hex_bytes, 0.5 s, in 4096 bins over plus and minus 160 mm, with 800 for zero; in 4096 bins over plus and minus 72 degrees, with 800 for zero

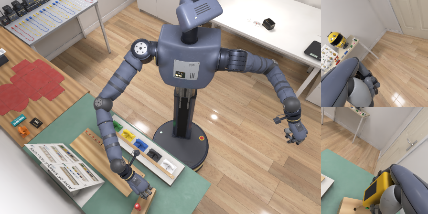R -115 1212 303, 15 99 2, 75 -10 -65, 34, tips 2 18 123, 21 65 125, 4 69 126, -13 70 122, -28 87 110. L 623 1101 495, 0 100 0, -53 0 85, 0, tips 21 -44 80, 18 -47 124, 6 -44 74, -10 -40 66, -22 -38 60. Base. Camera 1444, -3 84 55, 100 3 0

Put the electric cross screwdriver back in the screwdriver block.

7C37C89BC8228427BCCC2800800800800800800800800800800800800800800800800800800800800800FFF800800800800800800800800800800800800800800800800800800
